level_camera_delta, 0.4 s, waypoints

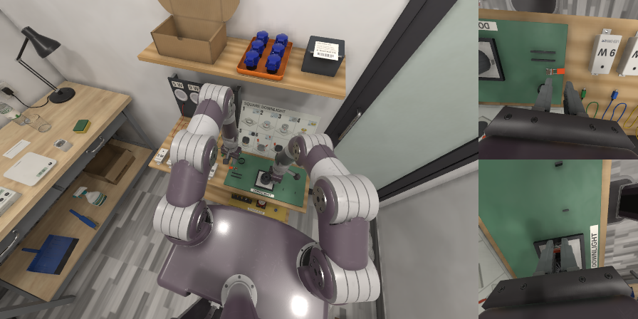R 193 865 387, 0 100 0, -31 0 -95, 15. L -41 814 482, 0 100 0, -91 -1 42, 25. Base. Camera 1763, 0 86 51, 100 0 0

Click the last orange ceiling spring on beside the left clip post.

R500500500500500500513 L500500500500501500500 B500500500
